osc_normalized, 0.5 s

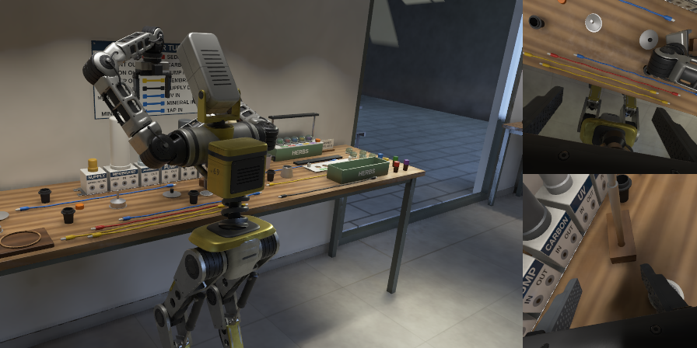R 443 -169 109, 32 -63 -71, -89 -45 0, 73. L 332 84 452, 0 0 -100, 0 -100 0, 110. Base. Camera -1165 907 727, 70 -65 -31, -66 -75 7

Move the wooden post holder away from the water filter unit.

[0.003, 0.007, 0.000, 0.000, 0.000, 0.000, -0.33, 0.002, 0.005, -0.001, 0.002, 0.002, 0.014, -1.00, 0.047, -0.001, -0.116]
